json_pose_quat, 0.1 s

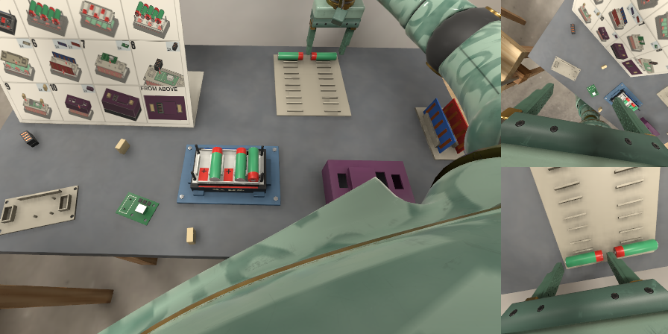R 539 -496 38, -1 0 -100, 49 87 0, 80. L 492 174 318, 0 0 -100, 0 -100 0, 110. Base. Head -29 62. Camera 116 -31 472, 41 -23 -88, -48 -88 0
{"right": {"position": [0.539, -0.496, 0.038], "rotation": [0.004, -0.251, -0.968, 0.000], "gripper": 0.080}, "left": {"position": [0.492, 0.174, 0.318], "rotation": [0.000, -1.000, 0.000, 0.000], "gripper": 0.110}, "base": [0.000, 0.000, 0.000], "head": [-0.501, 1.083]}

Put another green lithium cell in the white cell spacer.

{"right": {"position": [0.540, -0.496, 0.023], "rotation": [0.000, -0.251, -0.968, 0.001]}}
